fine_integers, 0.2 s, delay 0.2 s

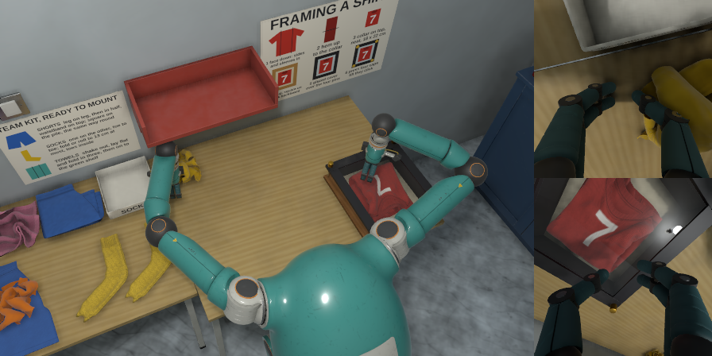R 385 -345 160, -1 1 -100, -69 72 1, 39, tips 0 -29 145, 12 27 146, -12 27 147. L 679 276 18, 2 0 -100, 96 -26 2, 22, tips 0 21 147, 12 -18 147, -12 -19 146. Base. Camera -378 395 1491, 53 -25 -81, -41 -91 1
38516,-34522,16017,11720,-29131,-210,3889,0,-2866,14540,1151,2724,14649,-1152,2742,14681,67893,27558,1832,24891,19028,252,2204,0,2102,14676,1151,-1774,14729,-1151,-1851,14635,0,0,0

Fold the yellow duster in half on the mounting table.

38512,-34527,16028,11720,-29133,-203,3920,0,-2880,14539,1152,2658,14642,-1152,2760,14678,65920,26240,2580,24422,18772,1242,2071,0,2000,14576,1151,-1831,14617,-1152,-1876,14637,-6,3,0
